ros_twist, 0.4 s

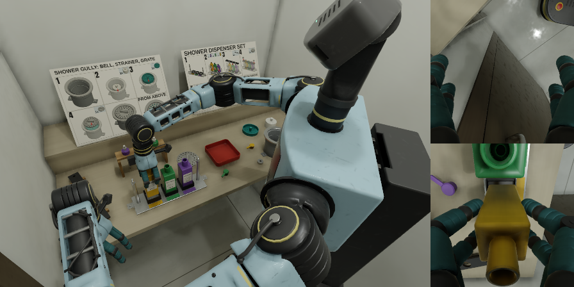R 516 -1 121, 0 1 -100, -76 64 0, 38, tips 19 -27 131, 19 27 131, -19 27 131, -19 -27 130. L 494 261 129, 0 0 -100, -99 -16 0, 112, tips 19 66 131, 19 -66 131, -19 -66 131, -19 66 131. Base. Camera 140 433 778, 23 -71 -66, -93 -36 6

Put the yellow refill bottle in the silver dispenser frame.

right_twist: {linear: {x: 0.003, y: 0.002, z: -0.010}, angular: {x: -0.02, y: -0.01, z: 0.02}}
right_gripper: {position: 0.023}
right_thumb: {thumb_x: 0.000, thumb_y: 0.000, thumb_z: 0.000}
right_index: {index_x: 0.000, index_y: 0.000, index_z: 0.000}
right_middle: {middle_x: 0.000, middle_y: 0.000, middle_z: 0.000}
right_ring: {ring_x: 0.000, ring_y: 0.000, ring_z: 0.000}
left_twist: {linear: {x: 0.000, y: 0.000, z: 0.000}, angular: {x: 0.00, y: 0.00, z: 0.00}}
left_gripper: {position: 0.112}
left_thumb: {thumb_x: 0.000, thumb_y: 0.000, thumb_z: 0.000}
left_index: {index_x: 0.000, index_y: 0.000, index_z: 0.000}
left_middle: {middle_x: 0.000, middle_y: 0.000, middle_z: 0.000}
left_ring: {ring_x: 0.000, ring_y: 0.000, ring_z: 0.000}
cmd_vel: {linear: {x: 0.000, y: 0.000}, angular: {z: 0.000}}
